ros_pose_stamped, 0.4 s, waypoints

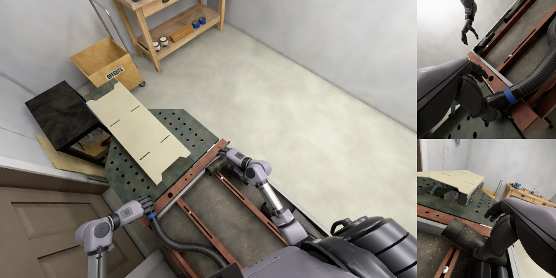R 380 -189 889, 19 38 -91, 93 22 29, 76, tips 15 2 124, 25 93 125, 5 93 125, -15 93 122, -37 90 109. L 309 275 906, 6 -5 -100, -14 99 -6, 81, tips 15 1 124, 25 -95 125, 5 -95 125, -15 -96 122, -37 -91 108. Base. Camera 213 -24 1713, 36 -16 -92, -40 -91 0
right_pose: {position: {x: 0.3802, y: -0.1885, z: 0.8886}, orientation: {x: -0.585, y: -0.781, z: -0.214, w: 0.036}}
right_gripper: {position: 0.0760}
right_thumb: {thumb_x: 0.0152, thumb_y: 0.0017, thumb_z: 0.1242}
right_index: {index_x: 0.0247, index_y: 0.0927, index_z: 0.1249}
right_middle: {middle_x: 0.0050, middle_y: 0.0928, middle_z: 0.1252}
right_ring: {ring_x: -0.0149, ring_y: 0.0931, ring_z: 0.1216}
right_little: {little_x: -0.0372, little_y: 0.0905, little_z: 0.1086}
left_pose: {position: {x: 0.3088, y: 0.2754, z: 0.9056}, orientation: {x: -0.073, y: 0.997, z: -0.026, w: 0.029}}
left_gripper: {position: 0.0806}
left_thumb: {thumb_x: 0.0154, thumb_y: 0.0008, thumb_z: 0.1243}
left_index: {index_x: 0.0249, index_y: -0.0949, index_z: 0.1255}
left_middle: {middle_x: 0.0050, middle_y: -0.0947, middle_z: 0.1252}
left_ring: {ring_x: -0.0152, ring_y: -0.0957, ring_z: 0.1216}
left_little: {little_x: -0.0373, little_y: -0.0908, little_z: 0.1084}
base: {forward: 0.0000, left: 0.0000, turn_left: 0.000}

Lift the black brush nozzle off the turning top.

right_pose: {position: {x: 0.3794, y: -0.1873, z: 0.8867}, orientation: {x: -0.583, y: -0.782, z: -0.217, w: 0.038}}
right_gripper: {position: 0.0766}
right_thumb: {thumb_x: 0.0153, thumb_y: 0.0015, thumb_z: 0.1241}
right_index: {index_x: 0.0246, index_y: 0.0928, index_z: 0.1248}
right_middle: {middle_x: 0.0050, middle_y: 0.0931, middle_z: 0.1252}
right_ring: {ring_x: -0.0152, ring_y: 0.0936, ring_z: 0.1217}
right_little: {little_x: -0.0374, little_y: 0.0923, little_z: 0.1083}
left_pose: {position: {x: 0.3065, y: 0.2744, z: 0.9021}, orientation: {x: -0.065, y: 0.997, z: -0.025, w: 0.030}}
left_gripper: {position: 0.0813}
left_thumb: {thumb_x: 0.0155, thumb_y: 0.0016, thumb_z: 0.1239}
left_index: {index_x: 0.0249, index_y: -0.0952, index_z: 0.1256}
left_middle: {middle_x: 0.0050, middle_y: -0.0946, middle_z: 0.1252}
left_ring: {ring_x: -0.0152, ring_y: -0.0953, ring_z: 0.1216}
left_little: {little_x: -0.0378, little_y: -0.0941, little_z: 0.1065}
base: {forward: -0.0001, left: 0.0001, turn_left: 0.000}
